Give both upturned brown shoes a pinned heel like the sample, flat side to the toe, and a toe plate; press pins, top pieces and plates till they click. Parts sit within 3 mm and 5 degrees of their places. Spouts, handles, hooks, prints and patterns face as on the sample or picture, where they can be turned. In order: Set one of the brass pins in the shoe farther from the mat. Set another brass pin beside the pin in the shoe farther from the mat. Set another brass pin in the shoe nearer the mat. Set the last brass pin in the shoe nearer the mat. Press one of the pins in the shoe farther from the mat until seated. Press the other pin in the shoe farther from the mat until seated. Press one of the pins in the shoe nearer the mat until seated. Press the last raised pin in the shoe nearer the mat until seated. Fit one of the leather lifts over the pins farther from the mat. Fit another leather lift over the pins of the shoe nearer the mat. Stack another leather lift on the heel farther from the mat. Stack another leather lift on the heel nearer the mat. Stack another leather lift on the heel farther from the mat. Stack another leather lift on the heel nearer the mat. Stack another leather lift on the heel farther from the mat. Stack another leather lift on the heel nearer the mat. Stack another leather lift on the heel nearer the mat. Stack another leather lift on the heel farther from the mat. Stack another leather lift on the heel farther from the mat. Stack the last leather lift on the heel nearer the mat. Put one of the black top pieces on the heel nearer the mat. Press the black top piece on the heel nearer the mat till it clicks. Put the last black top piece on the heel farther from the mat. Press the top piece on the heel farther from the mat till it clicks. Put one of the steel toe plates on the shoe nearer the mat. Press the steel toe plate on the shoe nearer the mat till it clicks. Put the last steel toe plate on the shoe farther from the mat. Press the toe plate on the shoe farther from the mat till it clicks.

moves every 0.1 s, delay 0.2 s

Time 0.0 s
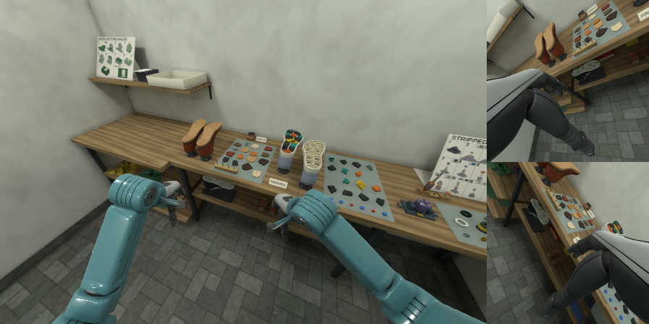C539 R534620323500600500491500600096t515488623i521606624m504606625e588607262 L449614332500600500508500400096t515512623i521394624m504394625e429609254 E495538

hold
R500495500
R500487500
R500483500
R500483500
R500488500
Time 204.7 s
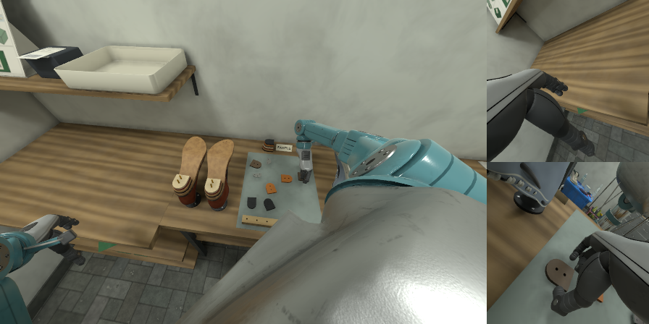C549 R574654360508600499487500401037t515511613i515583613m506544575e583576325 L397610278500600500567500426096t515512623i521394624m504394625e430606205 E458549

R500505500
R500504499
hold
hold
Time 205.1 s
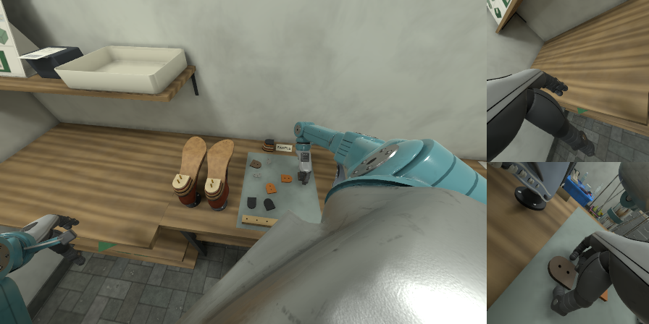C549 R574656360508600499487500401037t515511612i515583613m506544575e581577325 L397610278500600500567500426096t515512623i521394624m504394625e431606205 E458549

R500508499t501505494i501495494
R500511499
R500511499t501505496i501495496
Rt501505499i501495499
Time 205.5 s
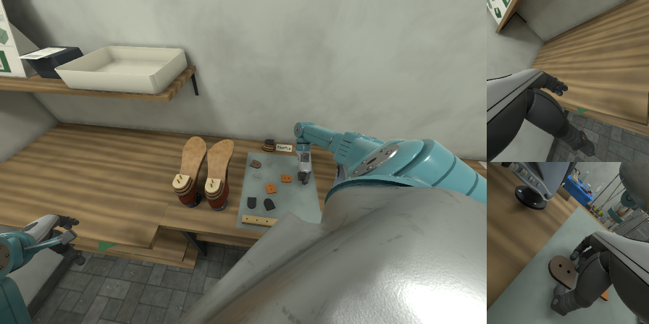C549 R574657360509600499487501401030t516516607i516579608m506544575e580578325 L397610278500600500567500426096t515512623i521394624m504394625e431606205 E458549

Rt500505500
Rt500505500i500495500
R500505498t500501500i500499500
Rt500504499i500496499m500500498
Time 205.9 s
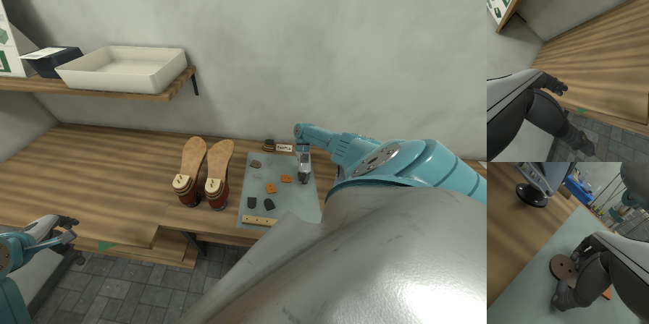C549 R574658361509600500487501401025t516519606i516575607m506544575e579578326 L397610278500600500567500426096t515512623i521394624m504394625e431606205 E458549

R500503498t501508498i501493498m500500497
R500500498t501509498i501492498m500500497
R500497499i501491498m500500497
R500494499m500500497
R500491500m500500497
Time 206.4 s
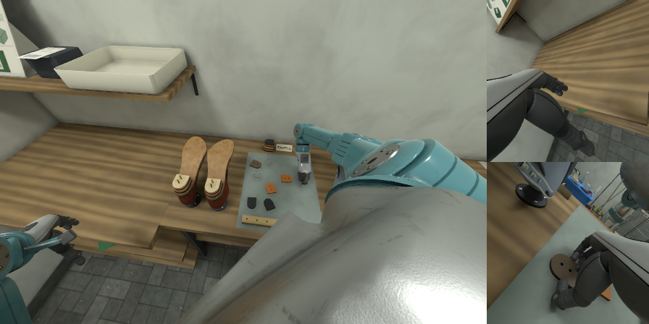C549 R574658360509600499487500401024t517520606i516575607m506544572e580578325 L397610278500600500567500426096t515512623i521394624m504394625e430606205 E458549

R500489500
R500488500t500509498m500500497
R500487500
R500491500
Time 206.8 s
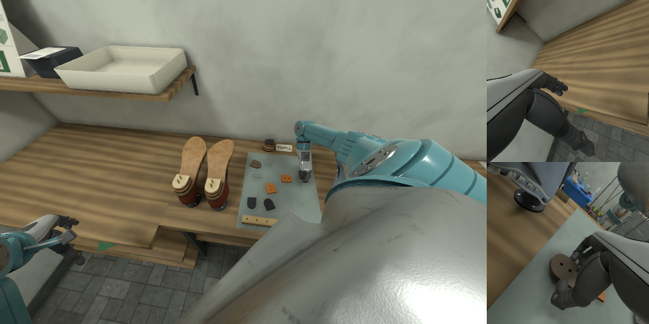C549 R574654360509600499487500401024t517520606i516575607m506544568e582577325 L397610278500600500567500426096t515512623i521394624m504394625e430606205 E458549

Rm500500497
hold
hold
R489492495500501500500m500501498
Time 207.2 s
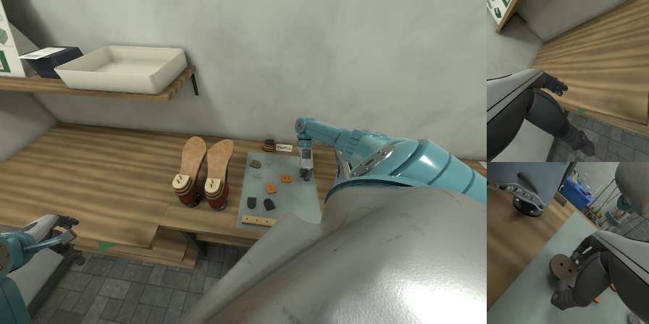C549 R574651360509600499487500401024t517520606i516574607m506544564e585575324 L397610278500600500567500426096t515512623i521394624m504394625e430606205 E458549

R478483490500504500500
R468477485500511500500
R459475482500518500500
R453473479500523500500e514491495
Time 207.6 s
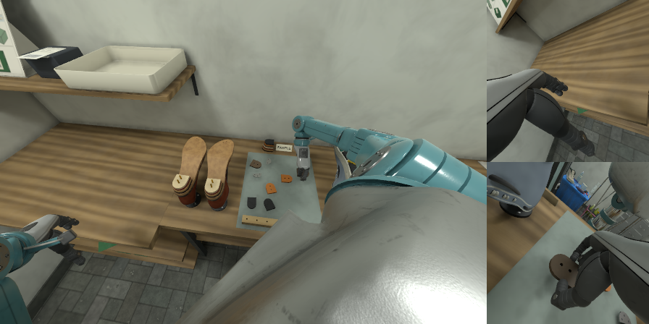C549 R565645356509600499480501402025t517520606i516574607m506545563e589573323 L397610278500600500567500426096t515512623i521394624m504394625e430606205 E458549

R450472477500527500500
R449471477499529501500
R448470477499529501500
R448471477499529501500
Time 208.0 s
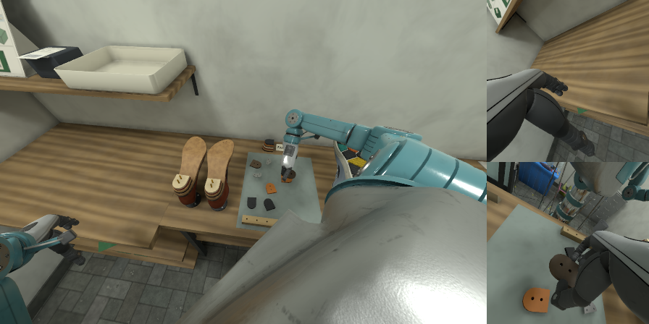C549 R547634348509600497450502414025t517520606i516574607m506545563e594570321 L397610278500600500567500426096t515512623i521394624m504394625e431606205 E458549

R448471477499529501500
R448471478500529501500
R448471478500529500500
R445473480499530501500
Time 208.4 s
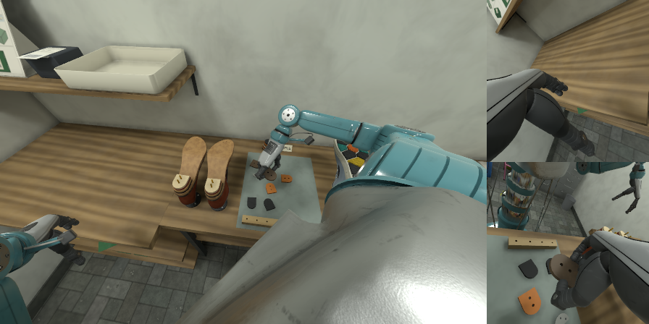C549 R525622338507600493419502442025t517520606i516574607m506545563e597567319 L397610278500600500567500426096t515512623i521394624m504394625e430606205 E458549

R443476483499530501500
R441482488500529501500
R440487494500527501500
R443492499500523501500
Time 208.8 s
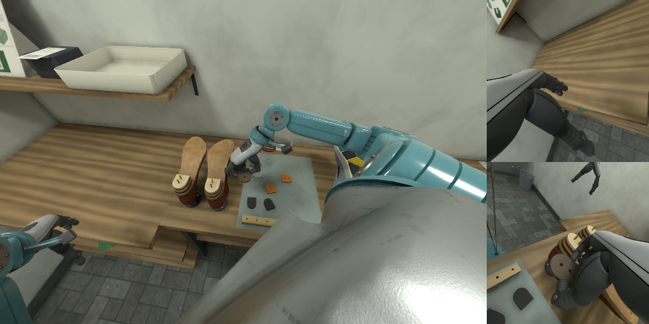C549 R501611329504599490402503482025t517520606i516574607m506545563e592571322 L397610278500600500567500426096t515512623i521394624m504394625e430606205 E458549

R450497502500517501500
R461501502501510501500
R472503502501505501500
R486502501
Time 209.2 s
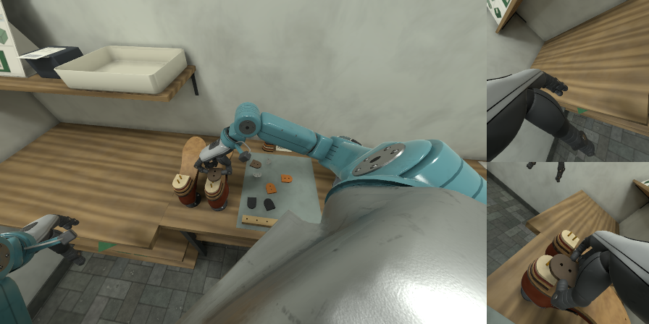C549 R477608329501599489401502512025t517520606i516574607m506545563e568584326 L397610278500600500567500426096t515512623i521394624m504394625e431606205 E458549

hold
R500500500
hold
hold
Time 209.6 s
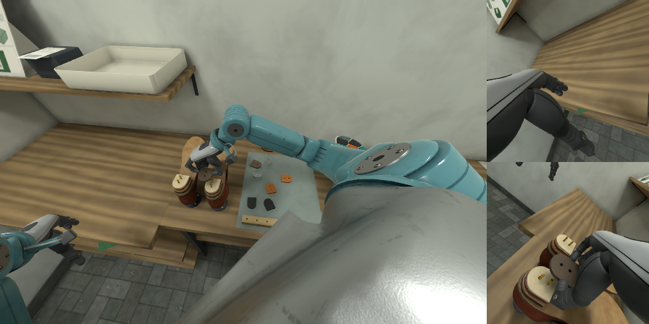C549 R473609329500599490401502514025t517520606i516574607m506545563e564586326 L397610278500600500567500426096t515512623i521394624m504394625e430606205 E458549

R505502496495498501500
R510504492491496501500
R511507492490496501500
R508508494490497501500
R504506497
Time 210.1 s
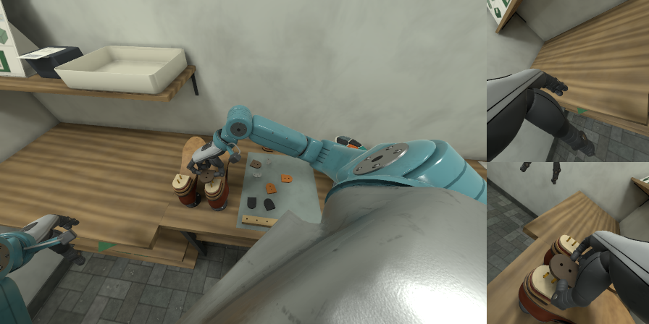C549 R475610327500599483401501511025t517520606i516574607m506545563e567586325 L397610278500600500567500426096t515512623i521394624m504394625e431606205 E458549

R501502499498499500500
hold
R500500500
hold
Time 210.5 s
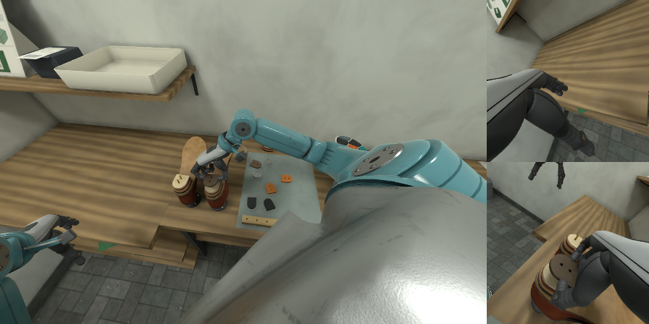C549 R478612325499597474400501508025t517520606i516574607m506545563e569586324 L397610278500600500567500426096t515512623i521394624m504394625e430606205 E458549

R500501499
R501502499
R500503500
R500504501
hold
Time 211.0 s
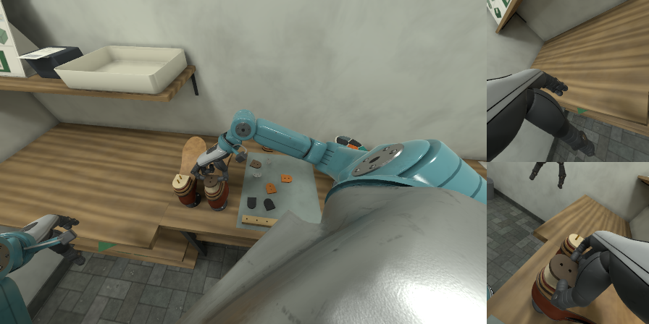C549 R478613325499597474400502508025t517520606i516574607m506545563e570586324 L397610278500600500567500426096t515512623i521394624m504394625e431606205 E458549

R500501501
hold
R500500500501500500500
R500501499509500500500
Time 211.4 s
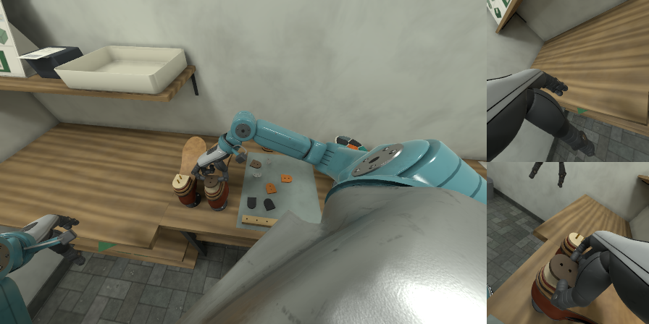C549 R478614325499597474400501508025t517520606i516574607m506545563e570586324 L397610278500600500567500426096t515512623i521394624m504394625e430606205 E458549

R500502498515500499500
R500503498511501499500
R500504499504502499500
R500505500501503500500
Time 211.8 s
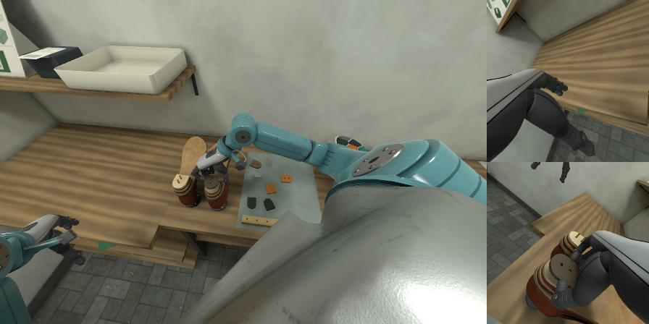C549 R478614325500599488400501508025t517520606i516574607m506545563e570586323 L397610278500600500567500426096t515512623i521394624m504394625e430606205 E458549

R501505500
R501505500500502500500
R500505500500503500500
R500503500
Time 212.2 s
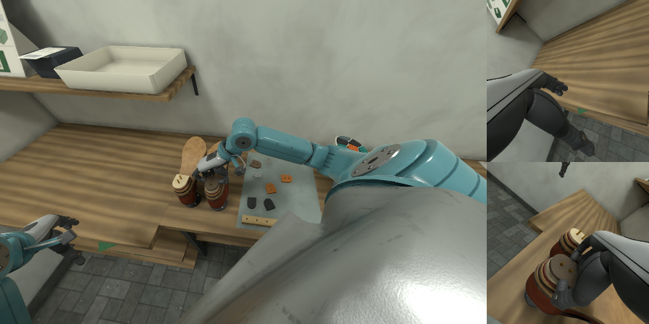C549 R478617325500599490401501512025t517520606i516574607m506545563e571587322 L397610278500600500567500426096t515512623i521394624m504394625e430606205 E458549

hold
hold
Rt500505499i501495499
Rt500500499i500499500
Rt499499500i500501500
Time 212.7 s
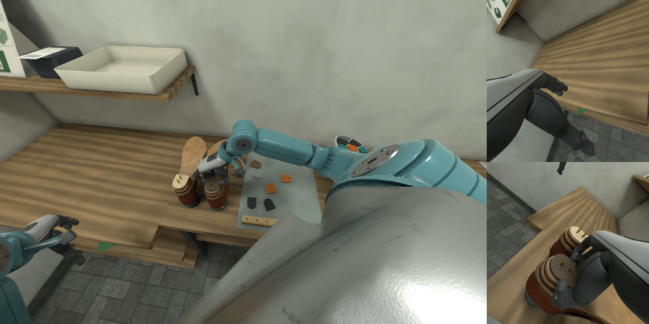C549 R478617325500599490401501514025t517520606i516574607m506545563e571588322 L397610278500600500567500426096t515512623i521394624m504394625e430606205 E458549

Rt499498501i500502500
Rt499498501i499502500
Rt500497502i499503501
Rt500492509i499508510m500499504
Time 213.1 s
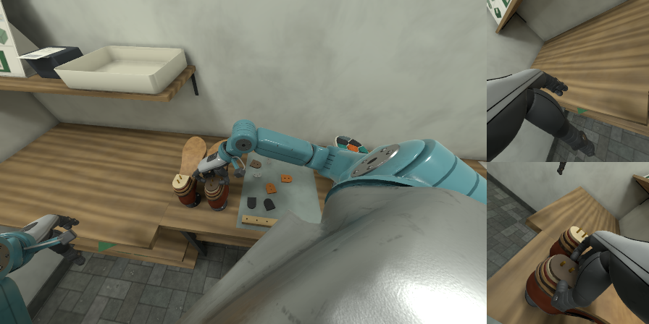C549 R478617325500599490401501514028t516518607i516577607m506545563e571587322 L397610278500600500567500426096t515512623i521394624m504394625e430606205 E458549

Rt500493508m500498507
Rm500499508
Rt499497502m500500507
R500499500m500500505
R500497500e498502499
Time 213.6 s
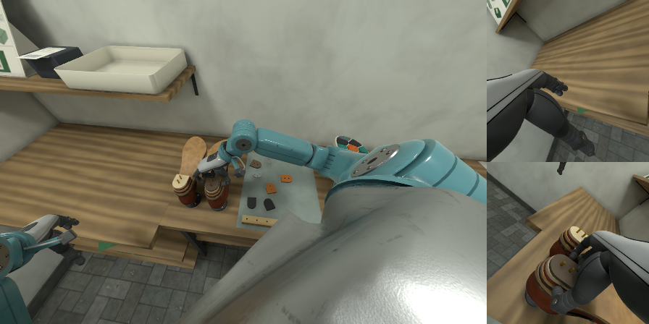C549 R478617325500599490401501514038t516510615i515585617m506543569e571587322 L397610278500600500567500426096t515512623i521394624m504394625e430606205 E458549

R500488501
R502477501
R511469508501502500500
R526467518502507500500
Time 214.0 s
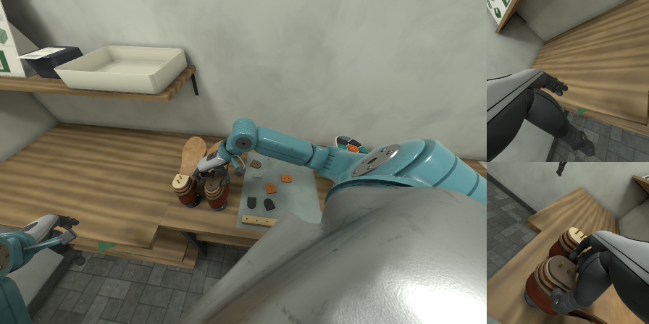C549 R478615325500599490401501514040t515509616i515585617m506543574e571588322 L397610278500600500567500426096t515512623i521394624m504394625e430606205 E458549

R539469527503511499500
R545473532504514499500
R546483537505515499500e545466492
R544497540505515499500e540474485
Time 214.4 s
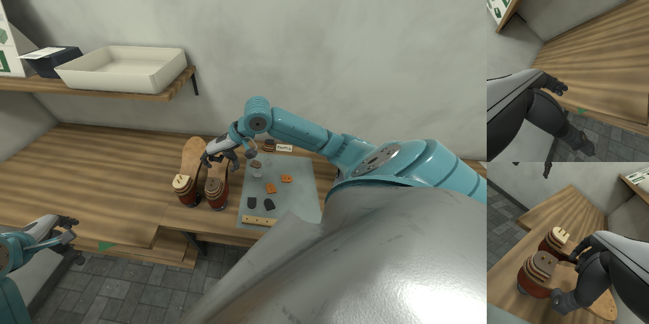C549 R490600334499600494403501526040t515509616i515585617m506543574e585574325 L397610278500600500567500426096t515512623i521394624m504394625e430606205 E458549

R538515541503512499500e529489482
R529533541502507499500
R521547539
R516553536
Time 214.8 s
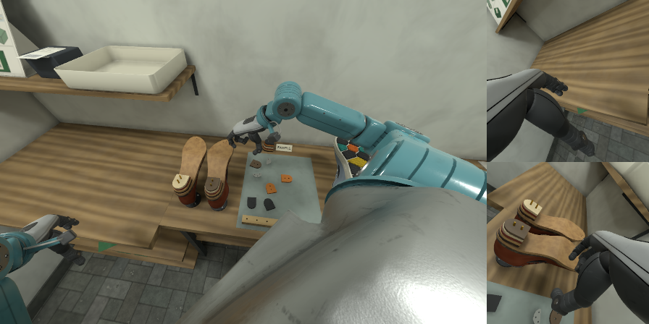C549 R507600349499600499410500543040t515509616i515585617m506543574e596567320 L397610278500600500567500426096t515512623i521394624m504394625e430606205 E458549

R514555533
R513555532
R512554530
R510549527
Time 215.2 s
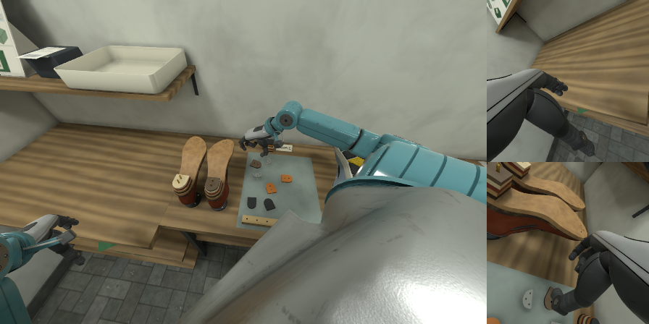C549 R515621365500600499411500545040t515509616i515585617m506543574e596574316 L397610278500600500567500426096t515512623i521394624m504394625e430606205 E458549

R507541521
R505533515
R503522508
R501509503
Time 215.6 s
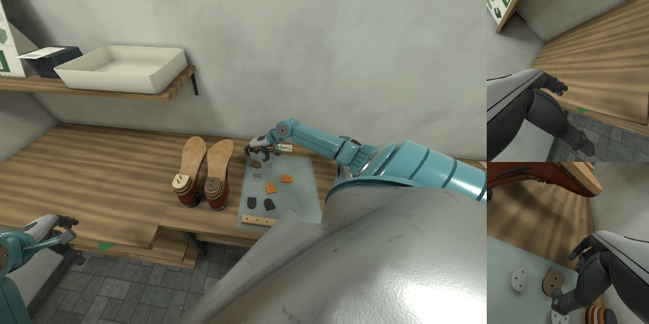C549 R519642377500600499411500545040t515509616i515585617m506543574e589582316 L397610278500600500567500426096t515512623i521394624m504394625e430606205 E458549

hold
R500500500
hold
R500502500
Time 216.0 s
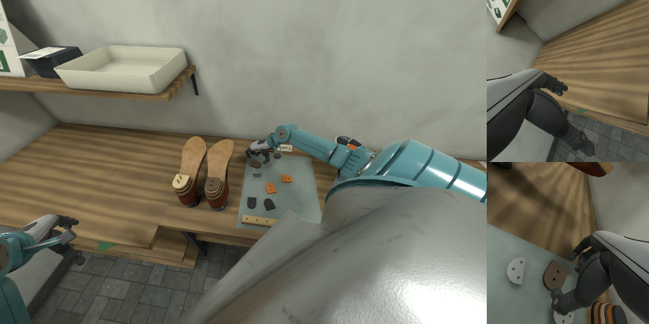C549 R520648379500600500411500545040t515509616i515585617m506543574e586585316 L397610278500600500567500426096t515512623i521394624m504394625e430606205 E458549

R500505500
R500508500
R499510500
R500511500
R500510500
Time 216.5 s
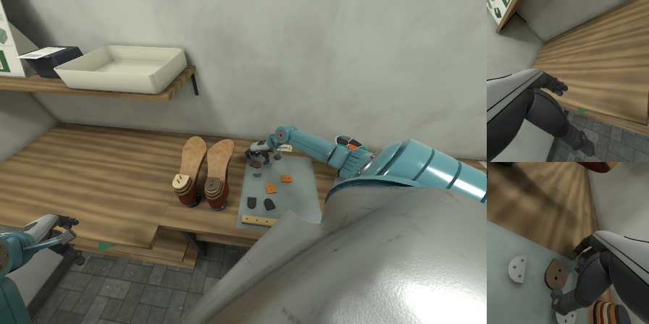C549 R520650379500600500411500545040t515509616i515585617m506543574e585585315 L397610278500600500567500426096t515512623i521394624m504394625e430606205 E458549

R500509500
R500507500
R500504500
hold
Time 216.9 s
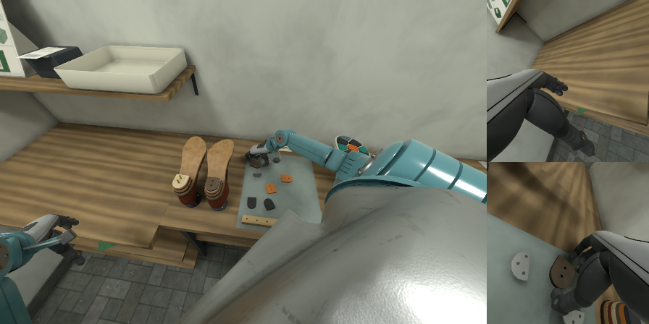C549 R520654379500600500411500545040t515509616i515585617m506543574e583587315 L397610278500600500567500426096t515512623i521394624m504394625e430606205 E458549

hold
R500509500t501506493i500495493
R500515500
R500515499500500500500t501506493i501496493
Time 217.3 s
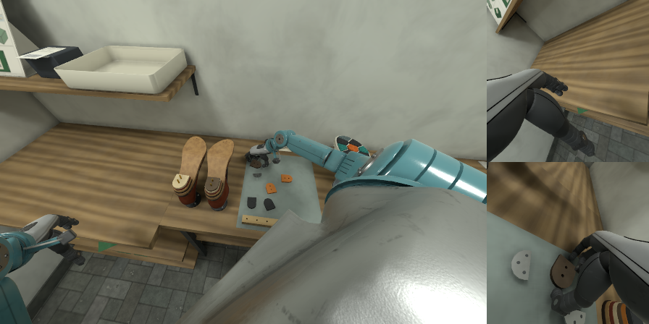C549 R520655380500600500411500545039t515509614i515583616m506543574e582588315 L397610278500600500567500426096t515512623i521394624m504394625e430606206 E458549

Rt501504496i501495496
Rt501503499i500499500
Rt500504500i500495500
Rt501507500i501491500m500500497
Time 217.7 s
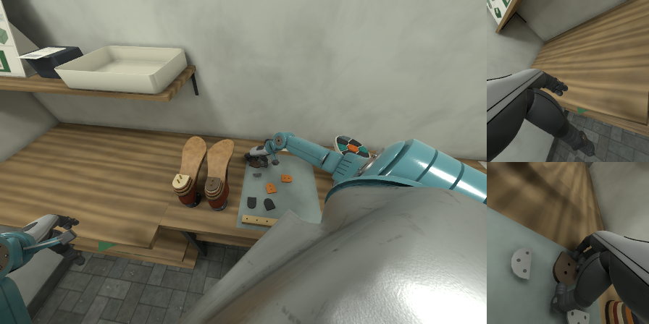C549 R520657380500600501411499545030t516516607i516580608m506543574e581589315 L397610278500600500567500426096t515512623i521394624m504394625e430606206 E458549

R501506498t501510499i502488499
R501504498i501489499m500500497
R502502498t501511498i501489497m500500497
R502499498m500500497
R501496498
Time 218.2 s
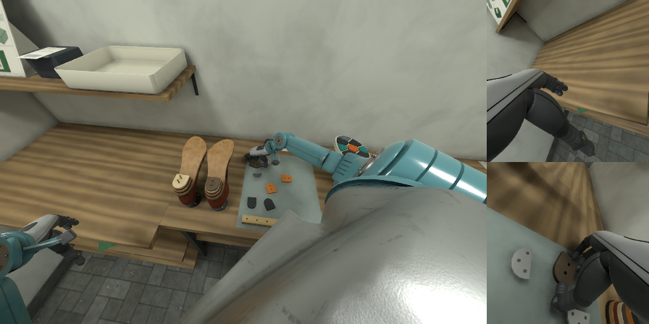C549 R520657380499600501411499545029t516516607i516578608m506543571e581589315 L397610278500600500567500426096t515512623i521394624m504394625e430606205 E458549

R500492499m500500497
R500489500
R500487501m500500497
R500487500
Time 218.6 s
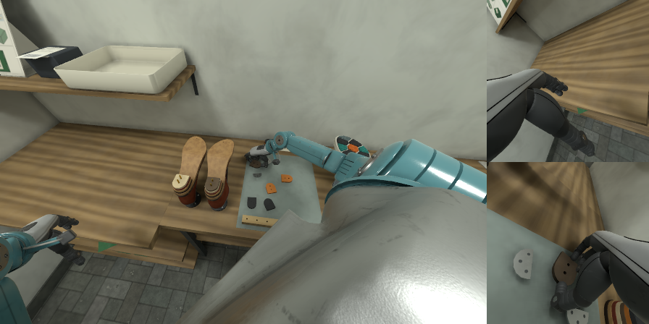C549 R520655379500600500411500545029t516517607i516578608m506543567e583587315 L397610278500600500567500426096t515512623i521394624m504394625e430606205 E458549

R500492500m500501497
R500497500
hold
hold
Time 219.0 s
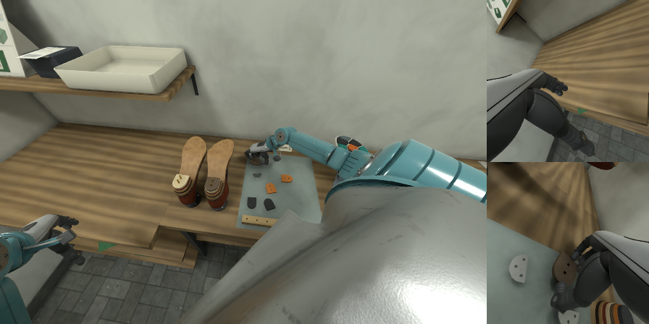C549 R520651379500600500411500545029t516517607i516578608m506544564e585586315 L397610278500600500567500426096t515512623i521394624m504394625e430606205 E458549

R498487496500501500500
R496473491500503500500
R493461485500508500500
R491454479500514500500e519488494
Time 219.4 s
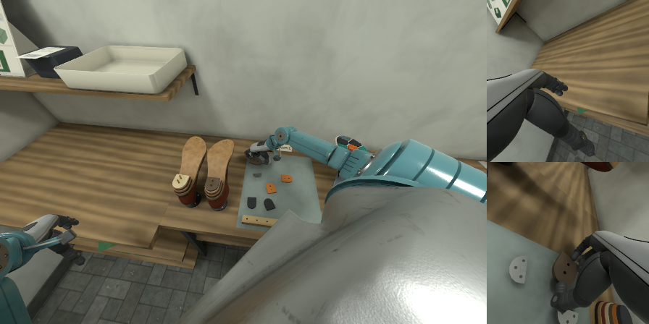C549 R520647378500600500411500546029t516517607i516578608m506544563e588583315 L397610278500600500567500426096t515512623i521394624m504394625e430606205 E458549

R489449477500518500500e514493492
R488447476500521501500
R485447475500522501500
R480450472500522500500
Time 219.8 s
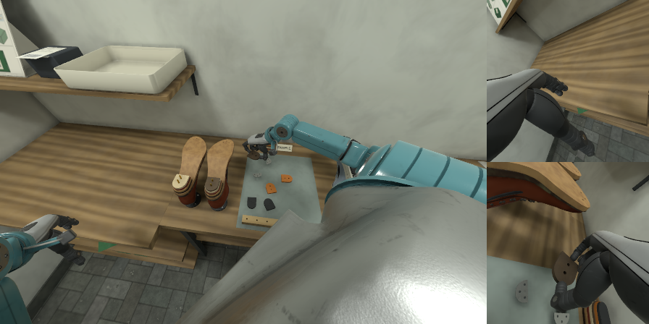C549 R516629371500600501421500561029t516517607i516578608m506544563e593580313 L397610278500600500567500426096t515512623i521394624m504394625e430606205 E458549

R471459470500522500500
R463470467499523500500
R456482467499523500500
R453493468500521500500
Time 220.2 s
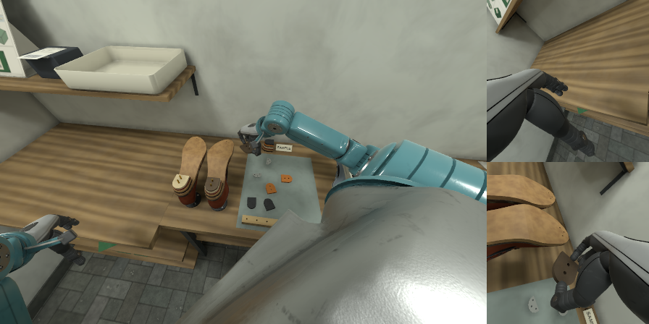C549 R508609359500600502445498583029t516517607i516578608m506544563e587583316 L397610278500600500567500426096t515512623i521394624m504394625e430606205 E458549

R461499475500516500500
R471501482500511500500e458507503
R476503485500509500500e477480524
R477504486500509500500e485454541
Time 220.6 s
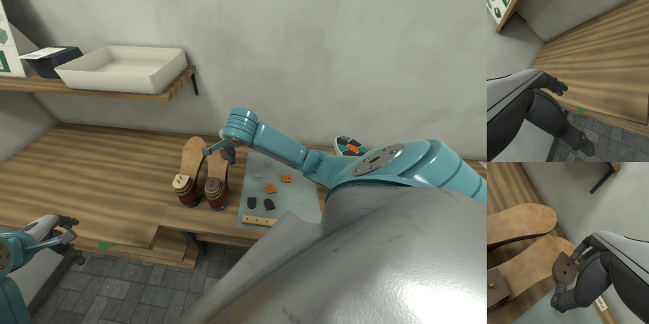C549 R489604346500600502473498596029t516517607i516578608m506544563e560593320 L397610278500600500567500426096t515512623i521394624m504394625e431606205 E458549

R478504487500510500500e480445541
R476505485499511500500e468446532
R473506484499512500500e458452522
R471505484499513500500e452461511
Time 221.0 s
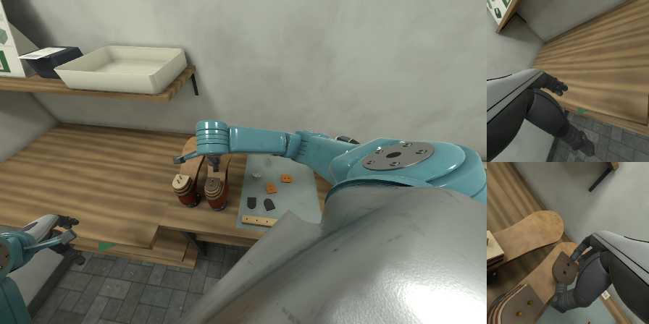C549 R478605339500600503486497599029t516517607i516578608m506544563e549578334 L397610278500600500567500426096t515512623i521394624m504394625e430606205 E458549

R469504482500513500500e449471500
R466505479500511500500e449479492
R470506481500507500500e459486489
R478506487e472490491
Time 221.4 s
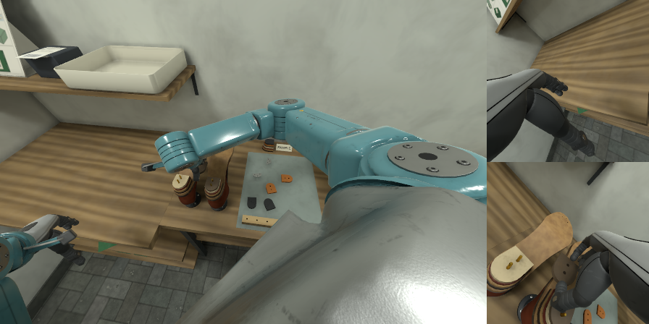C549 R466607332501600503505497600029t517517607i516578608m506544563e529561339 L397610278500600500567500426096t515512623i521394624m504394625e430606205 E458549

R488503493500501501500e486494495
hold
hold
hold
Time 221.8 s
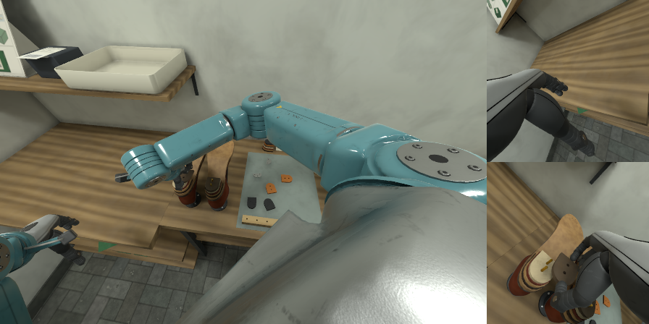C549 R456610326501600503512497599029t517517607i516578608m506544563e516556335 L397610278500600500567500426096t515512623i521394624m504394625e431606205 E458549

R493501501502499502500e495495499
R486503502504499504500e489490497
R485504502505500505500e489492496
R489504501504500504500e491495496
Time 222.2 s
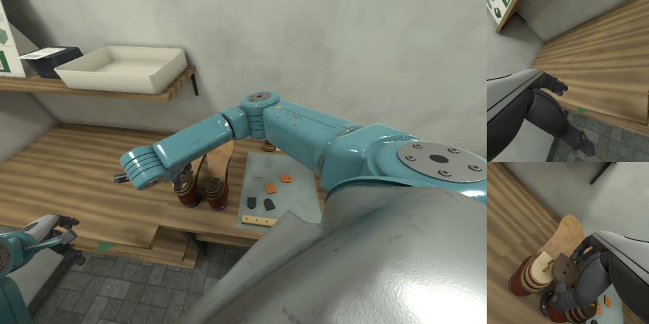C549 R455610326500600504512496599029t517517607i516578608m506544563e515555335 L397610278500600500567500426096t515512623i521394624m504394625e430606205 E458549

R494503501
R498501500
hold
hold
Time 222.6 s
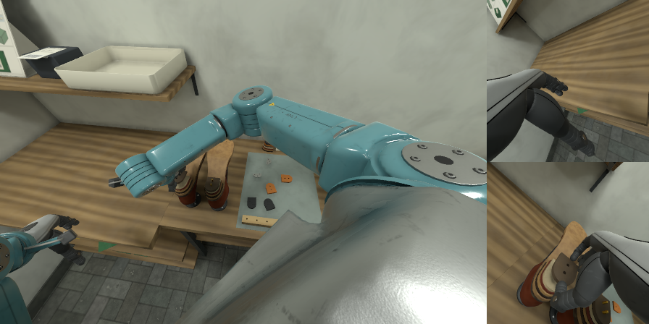C549 R450611327495599510512491599029t517517607i516578608m506544563e511553334 L397610278500600500567500426096t515512623i521394624m504394625e430606205 E458549

Rt499510497i502489496m500501500
hold
R501501500e499494501
R501502500e498492501
R500502500e498494500
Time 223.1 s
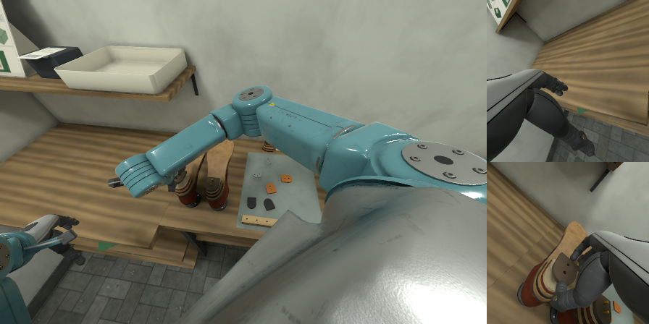C549 R450612327495599509512491599029t516518607i516578608m506545563e511553334 L397610278500600500567500426096t515512623i521394624m504394625e431606205 E458549

R500503500e499497500
R500504500
R500504500
R500505500501499500500
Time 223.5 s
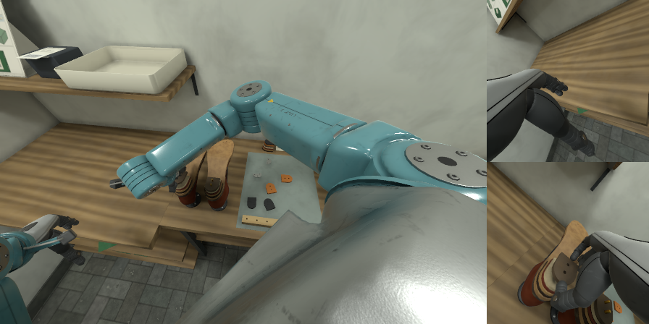C549 R450613327495599509512491599029t516518607i516578608m506545563e510550334 L397610278500600500567500426096t515512623i521394624m504394625e430606205 E458549

R500505500
R500505500500499500500
R500505500
R501505500500498500500
